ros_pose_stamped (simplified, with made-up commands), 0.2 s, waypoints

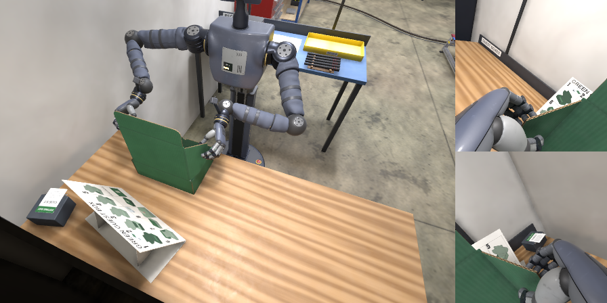R 581 -332 259, 71 52 -47, 59 -81 0, 29, tips 15 24 124, 21 68 125, 4 68 125, -12 69 122, -28 69 109. L 584 38 259, 71 -52 -47, -59 -81 0, 27, tips 15 -26 125, 21 -68 125, 4 -68 125, -13 -69 121, -27 -71 109. Base. Camera 1107 331 962, -61 -21 -76, -36 93 2
right_pose: {position: {x: 0.5808, y: -0.3321, z: 0.2585}, orientation: {x: -0.815, y: -0.264, z: -0.490, w: 0.160}}
right_gripper: {position: 0.0290}
right_thumb: {thumb_x: 0.0152, thumb_y: 0.0238, thumb_z: 0.1240}
right_index: {index_x: 0.0208, index_y: 0.0676, index_z: 0.1253}
right_middle: {middle_x: 0.0039, middle_y: 0.0680, middle_z: 0.1251}
right_ring: {ring_x: -0.0121, ring_y: 0.0686, ring_z: 0.1217}
right_little: {little_x: -0.0275, little_y: 0.0693, little_z: 0.1090}
left_pose: {position: {x: 0.5844, y: 0.0385, z: 0.2589}, orientation: {x: 0.815, y: -0.267, z: 0.489, w: 0.161}}
left_gripper: {position: 0.0271}
left_thumb: {thumb_x: 0.0151, thumb_y: -0.0255, thumb_z: 0.1248}
left_index: {index_x: 0.0208, index_y: -0.0676, index_z: 0.1253}
left_middle: {middle_x: 0.0040, middle_y: -0.0677, middle_z: 0.1253}
left_ring: {ring_x: -0.0127, ring_y: -0.0693, ring_z: 0.1213}
left_little: {little_x: -0.0271, little_y: -0.0705, little_z: 0.1091}
base: {forward: 0.0000, left: 0.0000, turn_left: 0.000}

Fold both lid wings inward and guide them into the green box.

right_gripper: {position: 0.0221}
right_thumb: {thumb_x: 0.0152, thumb_y: 0.0268, thumb_z: 0.1240}
right_index: {index_x: 0.0208, index_y: 0.0626, index_z: 0.1253}
right_middle: {middle_x: 0.0039, middle_y: 0.0630, middle_z: 0.1251}
right_ring: {ring_x: -0.0121, ring_y: 0.0636, ring_z: 0.1217}
right_little: {little_x: -0.0275, little_y: 0.0643, little_z: 0.1090}
left_gripper: {position: 0.0180}
left_thumb: {thumb_x: 0.0150, thumb_y: -0.0315, thumb_z: 0.1248}
left_index: {index_x: 0.0208, index_y: -0.0626, index_z: 0.1253}
left_middle: {middle_x: 0.0040, middle_y: -0.0627, middle_z: 0.1253}
left_ring: {ring_x: -0.0127, ring_y: -0.0653, ring_z: 0.1213}
left_little: {little_x: -0.0270, little_y: -0.0655, little_z: 0.1091}
